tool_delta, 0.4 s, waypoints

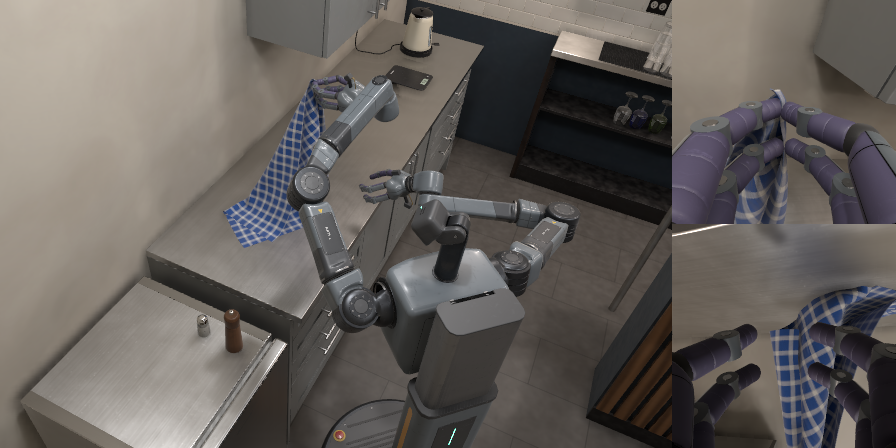R 219 1387 1662, -69 53 50, -58 0 -81, 49, tips 22 -34 176, 22 34 176, -22 34 176, -22 -34 176. L 17 1050 1760, -78 17 60, 57 -21 80, 0, tips 20 5 174, 22 -9 178, -22 -8 177, -22 10 177. Camera 2449, 5 69 72, 100 -7 0

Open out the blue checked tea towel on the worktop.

R503503504507500504488t500506499i500490498m500490498r500510498 L497506493496498493500t502474485i500544470m500545470r500455471
